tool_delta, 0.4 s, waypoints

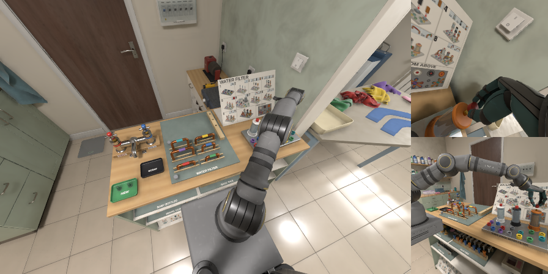R 490 530 653, 13 98 15, 64 -20 74, 12, tips 13 24 105, 18 50 105, 3 49 105. Base. Head -19 51. Camera 1546, 0 78 63, 100 0 0

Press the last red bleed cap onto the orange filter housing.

R500500503508501500488t501507498i499495499m500499499
